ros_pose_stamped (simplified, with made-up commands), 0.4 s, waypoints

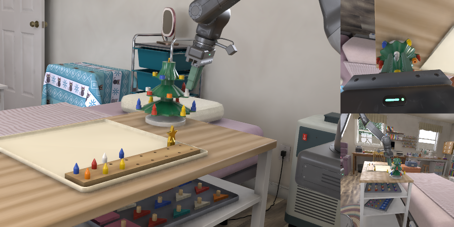R 597 54 931, 23 10 -97, -40 92 0, 22. Base. Camera -381 1074 1158, 70 -67 -22, -68 -73 6
pose: {position: {x: 0.5973, y: 0.0538, z: 0.9306}, orientation: {x: -0.202, y: 0.971, z: 0.025, w: 0.121}}
gripper: {position: 0.0222}
base: {forward: 0.0000, left: 0.0000, turn_left: 0.000}

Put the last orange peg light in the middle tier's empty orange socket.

pose: {position: {x: 0.5341, y: 0.0869, z: 0.9568}, orientation: {x: -0.151, y: 0.981, z: 0.019, w: 0.123}}
base: {forward: 0.0001, left: 0.0002, turn_left: 0.000}
